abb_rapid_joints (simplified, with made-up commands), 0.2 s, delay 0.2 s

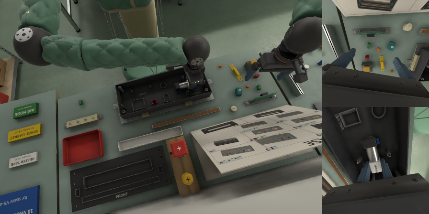R joints 88 -2 -94 89 -92 85 -11, 640 321 44, 0 0 -100, -97 -23 0, 29. L joints 115 80 -118 107 93 -85 24, 666 594 103, 0 0 -100, -3 -100 0, 110. Torso joints 568. Camera 975 241 665, -34 -7 -94, 1 100 -8
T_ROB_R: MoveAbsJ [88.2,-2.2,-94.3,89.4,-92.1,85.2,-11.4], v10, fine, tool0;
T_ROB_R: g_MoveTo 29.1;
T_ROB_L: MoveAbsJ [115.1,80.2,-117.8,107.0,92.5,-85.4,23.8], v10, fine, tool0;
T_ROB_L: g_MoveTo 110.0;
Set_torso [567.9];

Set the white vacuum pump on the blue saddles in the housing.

T_ROB_R: MoveAbsJ [87.9,-2.3,-94.5,89.1,-92.3,85.1,-11.5], v10, fine, tool0;
T_ROB_R: g_MoveTo 60.1;
T_ROB_L: MoveAbsJ [115.0,80.1,-117.8,106.9,92.6,-85.4,23.7], v10, fine, tool0;
